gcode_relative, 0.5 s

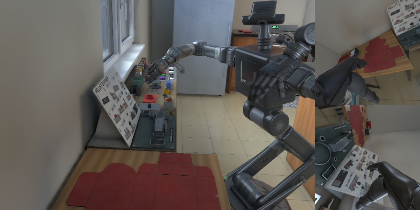R 537 -286 199, 73 -16 -67, 35 92 16, 96, tips 15 -12 123, 23 106 124, 6 106 125, -10 40 66, -21 39 60. L 327 428 334, 0 0 -100, -100 0 0, 96, tips 15 12 123, 21 -106 124, 4 -106 125, -13 -107 122, -28 -104 102. Base. Camera 922 1155 630, -27 -89 -36, -96 28 2

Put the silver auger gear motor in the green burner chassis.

T1 G91 G1 X-77.1 Y-16.2 Z-28.3 A11.0 B28.8 C-12.4 S96.0
T2 G91 G1 X-0.3 Y-0.1 Z0.1
